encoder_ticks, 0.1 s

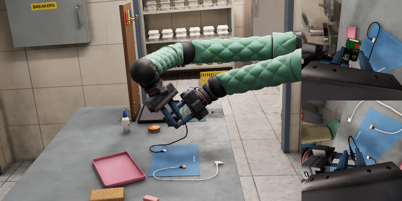R joints 91 60 -86 89 118 -103 -46, 764 -424 148, -36 33 -87, 90 -11 -41, 23. L joints 102 -10 -108 90 35 -61 1, 743 -457 130, 77 -43 -48, -36 33 -87, 44. Torso joints 594. Camera 1669 406 618, -66 -69 -31, -70 71 -8
3078,2730,1074,3058,3388,878,1519,23,3214,1933,823,3073,2446,1352,2065,44,594

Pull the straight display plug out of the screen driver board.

3078,2730,1074,3056,3389,877,1519,0,3214,1933,823,3073,2445,1351,2065,30,594
